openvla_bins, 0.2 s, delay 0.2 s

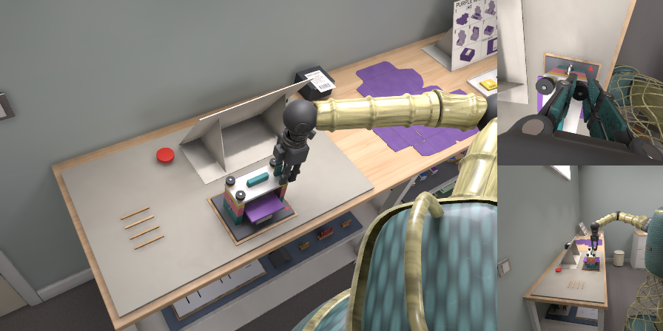R 106 24 1177, -9 62 78, 42 73 -54, 22. Base. Camera 1097, 10 -62 -78

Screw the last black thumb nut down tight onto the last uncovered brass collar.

128 128 128 129 115 111 76 128 128 128
